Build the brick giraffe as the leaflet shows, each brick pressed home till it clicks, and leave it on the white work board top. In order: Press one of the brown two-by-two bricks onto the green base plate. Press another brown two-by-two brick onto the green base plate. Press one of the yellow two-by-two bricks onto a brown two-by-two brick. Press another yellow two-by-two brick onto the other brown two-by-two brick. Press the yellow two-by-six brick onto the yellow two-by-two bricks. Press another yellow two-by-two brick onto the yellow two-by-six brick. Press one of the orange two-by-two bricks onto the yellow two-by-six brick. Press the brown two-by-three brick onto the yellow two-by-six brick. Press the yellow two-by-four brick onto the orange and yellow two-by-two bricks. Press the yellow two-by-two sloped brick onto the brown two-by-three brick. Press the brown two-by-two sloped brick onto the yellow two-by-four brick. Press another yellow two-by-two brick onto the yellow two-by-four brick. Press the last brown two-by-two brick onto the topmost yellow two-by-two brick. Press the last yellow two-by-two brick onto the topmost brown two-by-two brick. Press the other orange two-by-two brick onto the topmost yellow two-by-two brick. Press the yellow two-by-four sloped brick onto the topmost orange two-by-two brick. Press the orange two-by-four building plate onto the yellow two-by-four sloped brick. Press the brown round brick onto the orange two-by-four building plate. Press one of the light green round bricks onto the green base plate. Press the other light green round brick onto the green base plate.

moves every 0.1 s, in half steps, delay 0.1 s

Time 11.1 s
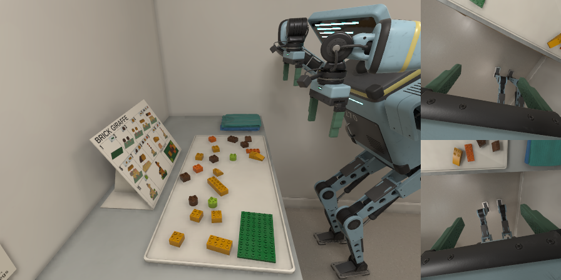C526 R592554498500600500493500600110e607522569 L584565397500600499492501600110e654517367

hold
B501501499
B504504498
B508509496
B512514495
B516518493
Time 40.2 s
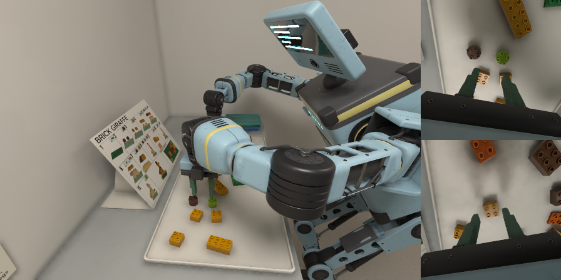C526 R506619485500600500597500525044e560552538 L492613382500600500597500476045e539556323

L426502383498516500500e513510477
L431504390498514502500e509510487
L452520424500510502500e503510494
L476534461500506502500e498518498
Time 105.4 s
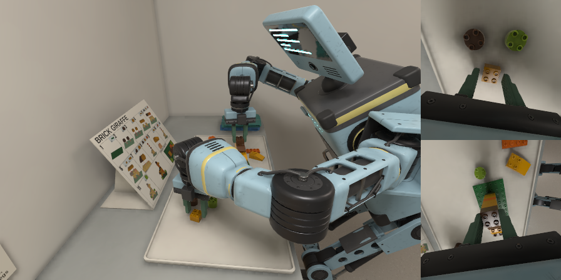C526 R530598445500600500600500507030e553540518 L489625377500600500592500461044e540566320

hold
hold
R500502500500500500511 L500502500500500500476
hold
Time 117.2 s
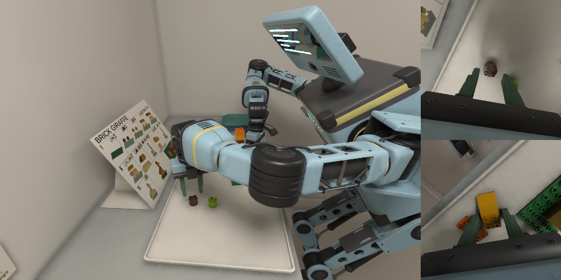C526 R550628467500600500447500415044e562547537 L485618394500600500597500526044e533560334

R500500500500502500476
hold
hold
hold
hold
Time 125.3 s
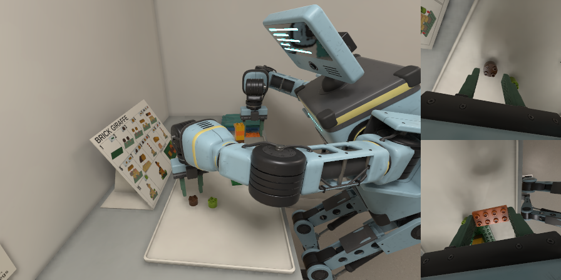C526 R548600475500600500600500500063e570549548 L485618394500600500597500526044e533560334

R476374457500494500500e478434447
R463396436500494500500e464440426
R447424412500494500500
R439462397500494500500
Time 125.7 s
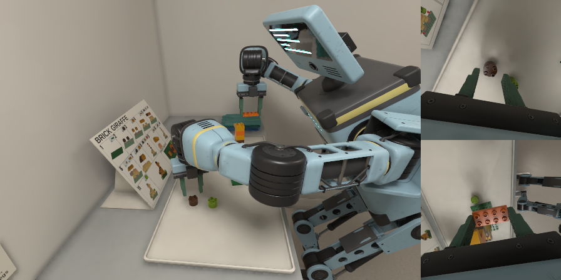C526 R543577466500600500600500503063e565539538 L485618394500600500597500526044e533560334

R439492397500494500500
R459522429
R479540468
R493532493
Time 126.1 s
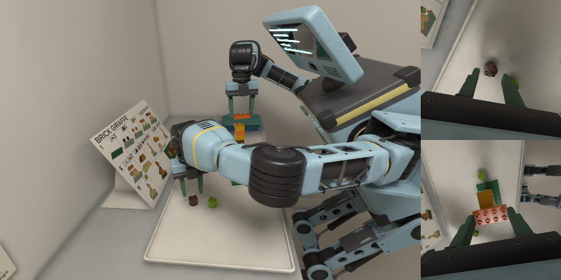C526 R531574446501600500600499507063e554537517 L485618394500600500597500526044e533560334

R498514498
hold
hold
hold
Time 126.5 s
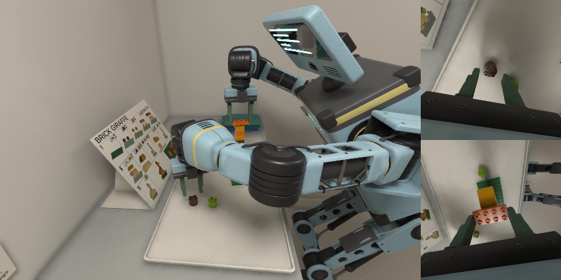C526 R531577445500600500600500507063e554538517 L485618394500600500597500526044e533560334

hold
R498500502
R498502502
R498506502
R500512500
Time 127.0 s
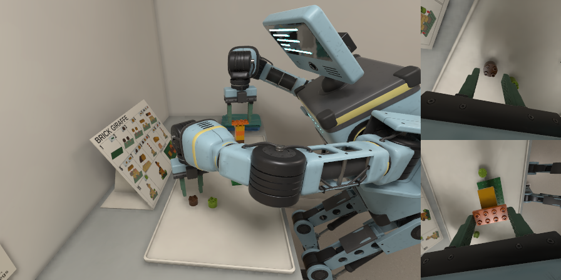C526 R530577445500600500600500507063e554538517 L485618394500600500597500526044e533560334

R500518500
R500524500
R500522500
hold
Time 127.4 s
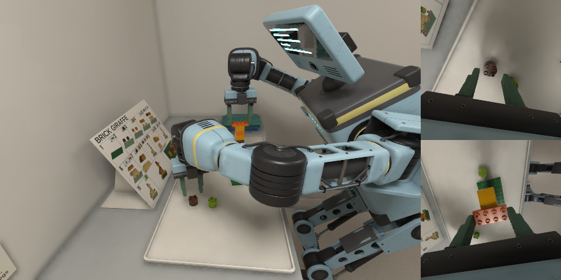C526 R530579445500600500600500507063e553539517 L485618394500600500597500526044e533560334

hold
R498512500 L498524500500502500500
R498504500e502496500 L498546500500504500500
R500502500e504492500 L498548500
R500502500 L500532500
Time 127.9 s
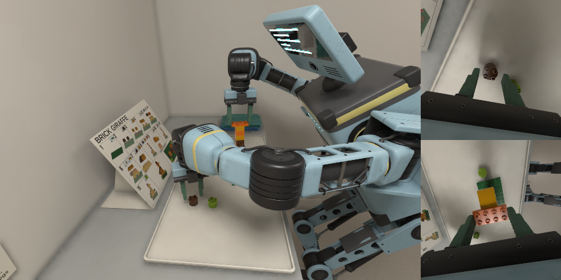C526 R530579445500600500600500507063e554539517 L485623394500600500597500524044e533563334

L500516500
hold
hold
R500502500500500500510 L500500500500500500476
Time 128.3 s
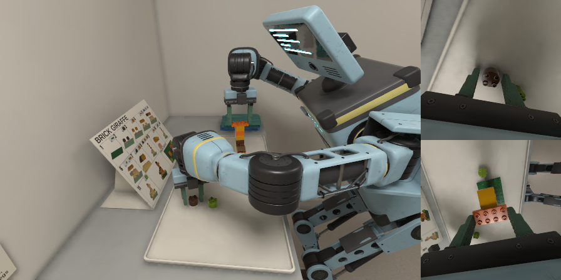C526 R530579445500600500600500507063e554538517 L485627394500600500597500524044e533565334

hold
hold
hold
hold
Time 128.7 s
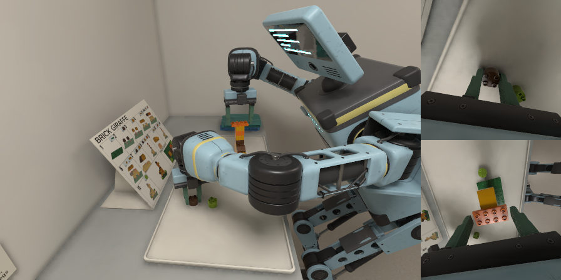C526 R530579445500600500600500507073e554538517 L485627394500600500597500524030e533565334

hold
R500476504 L500474500
R499456512496500500500 L504446504
R497468546480498500500 L522418524500502500500
R495500582462498498471 L541406549500504500500e500450518
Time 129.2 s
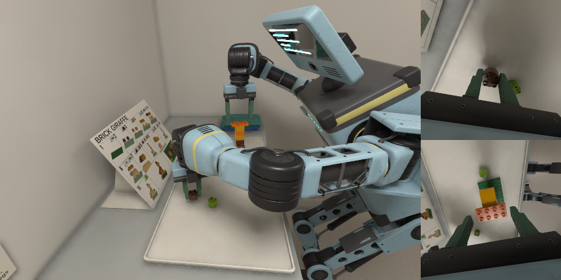C526 R530573447500600497600500507073e555537518 L486619394500600500597500524030e533562334

R493540598452498497500 L555400568500506500500e499444528
R494572590450498497500 L562406573498508498500e500446534
R494592574450496495500 L565410571500508498500e499446544
R495598566452496495500 L565408573500508498500
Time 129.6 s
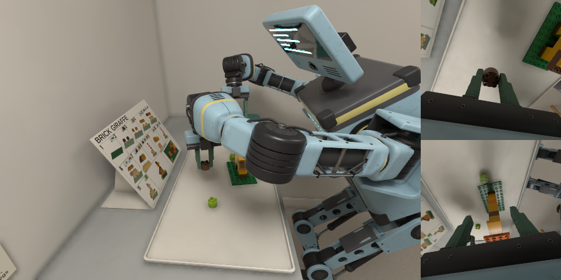C526 R529584466503592462600500509072e566553545 L498598409500600500598500519030e533551339

R497598564454498495500 L567408574500508498500
R500590560456498495500 L566410576500508498500
R499568546468498497500 L566414578500508500500
R499544530480500498500e534526518 L570422580500508500500e515446570
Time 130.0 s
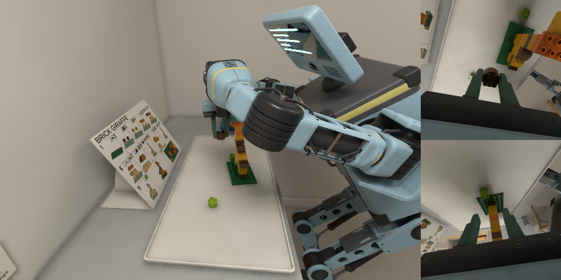C526 R528605480508573432599500512044e585577562 L514576427500600500599500512030e534538355

R499522514490500499500e517508508 L576444583500508500500e516456574
R500508504 L574472582500506498500e513474570
L550510556500504498500e503496545
R500500500500500500500 L523534525e497510514
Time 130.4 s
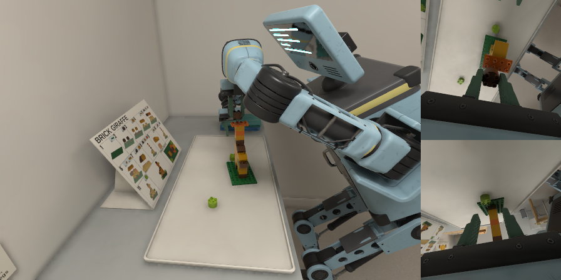C526 R528608482508570429599500512044e587578563 L529570443500600499600500508030e537531369

L506528505
L500510500
hold
hold
